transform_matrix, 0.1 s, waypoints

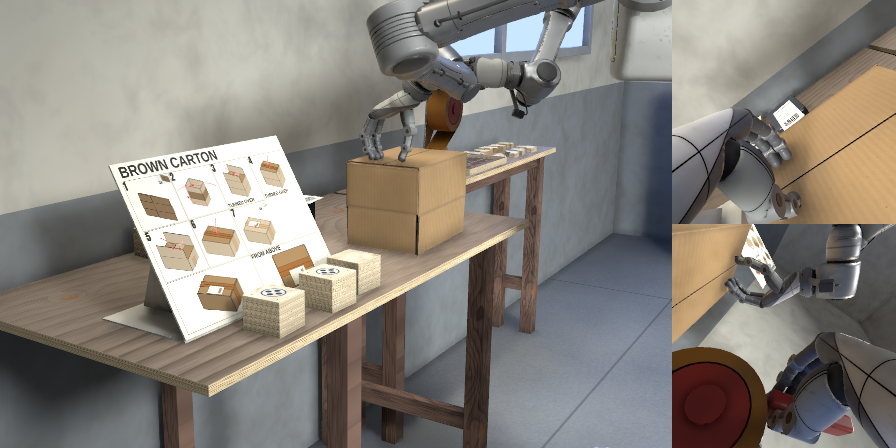R 524 -286 356, 98 -18 -1, 18 96 20, 17, tips 15 29 135, 25 60 133, 7 64 135, -10 68 133. L 575 -54 204, 1 0 -100, -98 18 -1, 41, tips 14 -24 133, 25 -81 135, 6 -81 135, -11 -84 132. Base. Camera 52 1675 485, 34 -91 -24, -94 -35 0
right matrix: 0.032 0.182 0.983 0.524 0.202 0.962 -0.184 -0.286 -0.979 0.204 -0.006 0.356; gripper: 0.017; thumb: 0.015 0.029 0.135; index: 0.025 0.060 0.133; middle: 0.007 0.064 0.135; ring: -0.010 0.068 0.133
left matrix: -0.185 -0.983 0.014 0.575 -0.983 0.185 -0.003 -0.054 0.001 -0.014 -1.000 0.204; gripper: 0.041; thumb: 0.014 -0.024 0.133; index: 0.025 -0.081 0.135; middle: 0.006 -0.081 0.135; ring: -0.011 -0.084 0.132
base: 0.000 0.000 0.000

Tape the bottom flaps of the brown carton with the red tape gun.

right matrix: 0.017 0.179 0.984 0.526 0.128 0.975 -0.180 -0.276 -0.992 0.129 -0.007 0.372; gripper: 0.002; thumb: 0.013 0.062 0.123; index: 0.024 0.056 0.131; middle: 0.006 0.057 0.132; ring: -0.011 0.057 0.128
left matrix: -0.199 -0.980 0.015 0.574 -0.980 0.199 -0.004 -0.053 0.001 -0.015 -1.000 0.195; gripper: 0.048; thumb: 0.014 -0.018 0.134; index: 0.024 -0.083 0.136; middle: 0.006 -0.083 0.135
base: -0.001 0.000 -0.001
